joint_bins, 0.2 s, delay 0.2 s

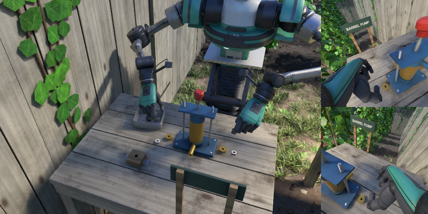R joints 37 58 -35 108 64 -56 36, 526 -199 141, -5 38 -92, 99 11 -1, 26, tips 16 18 107, 16 76 108, 6 43 74, -10 40 66, -22 39 60. L joints 71 56 -79 117 -130 51 -108, 497 85 140, -4 -39 -92, -100 7 1, 25, tips 16 -18 107, 17 -73 108, 6 -43 74, -10 -40 66, -21 -39 60. Torso joints 272. Base. Camera 1278 115 833, -72 -30 -62, -36 93 -3

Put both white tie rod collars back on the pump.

122 119 123 109 128 143 111 47 128 126 128 128 127 128 128 128 128 128 128 128 128 128 128 116 124 123 113 119 111 123 47 128 129 128 128 129 128 128 128 128 128 128 128 128 128 128 128 128 128 128
